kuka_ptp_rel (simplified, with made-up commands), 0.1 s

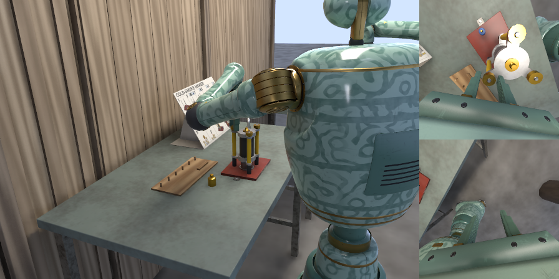R joints 132 64 -113 111 -110 114 -2, 421 -327 333, -1 0 -100, 17 -99 0, 48. L joints 66 30 -53 93 120 -143 -162, 509 185 187, 0 1 -100, -100 -4 0, 36. Torso joints 353. Base. Camera -775 661 654, 90 -26 -36, -29 -96 -4

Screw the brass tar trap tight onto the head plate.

L: PTP_REL {A1 1.36, A2 0.47, A3 -0.76, A4 0.29, A5 1.64, A6 -0.26, A7 0.85}
